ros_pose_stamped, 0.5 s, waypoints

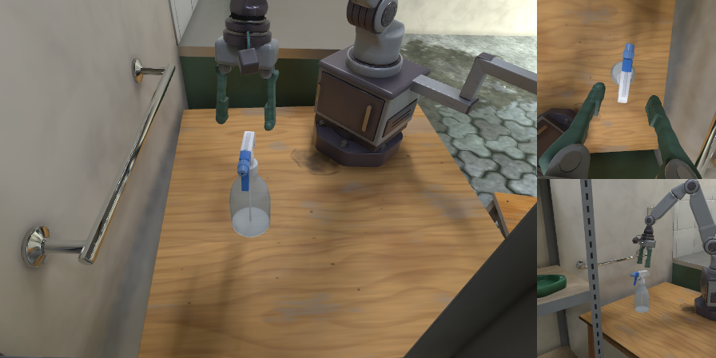R 385 3 1014, 16 10 -98, 57 -82 0, 65. Camera 691 369 1353, -49 -50 -71, -72 69 1
pose: {position: {x: 0.3848, y: 0.0028, z: 1.0138}, orientation: {x: -0.951, y: -0.296, z: -0.090, w: 0.025}}
gripper: {position: 0.0650}

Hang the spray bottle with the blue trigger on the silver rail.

pose: {position: {x: 0.3868, y: 0.0097, z: 0.9556}, orientation: {x: -0.931, y: -0.354, z: -0.081, w: 0.030}}
